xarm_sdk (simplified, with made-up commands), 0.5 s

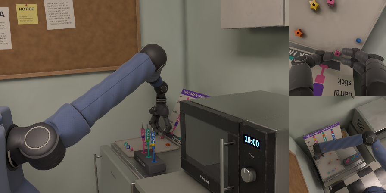R 827 -664 38, 4 4 -100, 79 62 5, 18, tips 0 -21 158, 15 19 160, -15 20 160. Base. Camera -1040 -617 597, 98 2 -18, 1 -100 -5
arm.set_servo_cartesian([827.2, -663.6, 37.6, 177.0, -0.4, 128.1])
arm.set_gripper_position(103)
arm.move_thumb(0.0, -21.4, 158.3)
arm.move_index(15.2, 19.2, 160.1)
arm.move_middle(-15.2, 19.9, 159.8)
base.move(0.0, 0.0, 0.0)

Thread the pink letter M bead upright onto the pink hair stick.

arm.set_servo_cartesian([826.7, -661.6, 10.3, 177.0, -0.5, 127.7])
arm.set_gripper_position(104)
arm.move_thumb(0.0, -21.5, 158.3)
arm.move_index(15.2, 18.6, 160.0)
arm.move_middle(-15.2, 19.6, 159.6)
